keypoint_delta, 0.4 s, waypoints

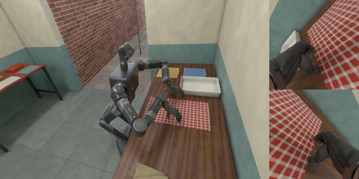R 199 936 838, -4 100 -8, 94 1 -33, 69, tips 15 5 124, 21 89 125, 4 89 125, -13 90 122, -28 91 109. L 290 936 1108, 3 100 8, -94 0 33, 69, tips 15 -5 124, 21 -89 126, 4 -89 125, -12 -89 122, -27 -88 110. Base. Camera 986, -8 58 81, 99 13 0

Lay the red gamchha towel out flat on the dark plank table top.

R499535500495501501504501498t501499500i500500500m500500500r500501500l500500500 L499535501497500501505500498t500500500i500500500m500500500r500500500l499496499 B500500500
